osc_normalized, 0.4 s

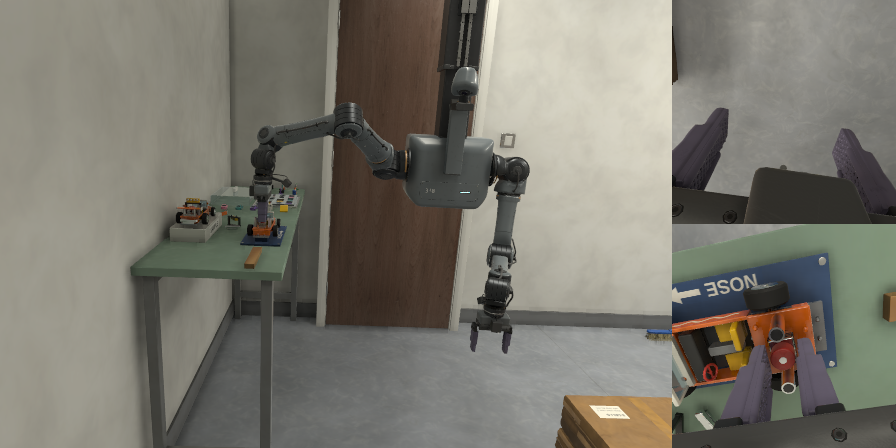R 264 -688 939, 0 -1 -100, 100 6 0, 25. L 450 108 583, 0 0 -100, 0 -100 0, 94. Base. Camera 1813 -384 1325, -97 -3 -25, -4 100 5

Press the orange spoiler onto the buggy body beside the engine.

[-0.257, -0.172, 0.251, -0.132, 0.041, -0.085, -0.39, 0.000, 0.000, 0.000, 0.000, 0.000, 0.000, -1.00, 0.000, 0.000, 0.000]
